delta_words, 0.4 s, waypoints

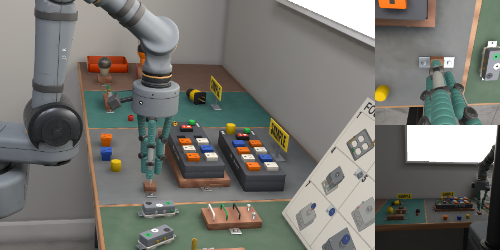R -42 552 1199, -1 100 0, 84 1 -55, 19. Base. Camera 1425, 3 34 94, 100 -7 0

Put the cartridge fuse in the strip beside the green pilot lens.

R down 12 tipaway 0 B500499500
